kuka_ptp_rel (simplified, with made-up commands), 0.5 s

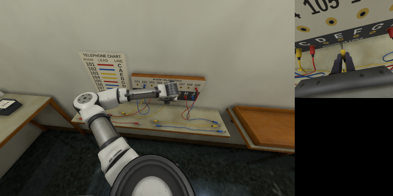R joints -53 91 90 127 -59 -81 -77, 735 -66 182, 53 1 -85, 1 -100 0, 12. Torso joints 650. Base. Camera 250 8 683, 70 7 -71, 10 -99 0

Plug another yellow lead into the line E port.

PTP_REL {A1 0.82, A2 -0.27, A3 -0.08, A4 -2.41, A5 -0.08, A6 0.62, A7 1.50}
GRIP(0.0)
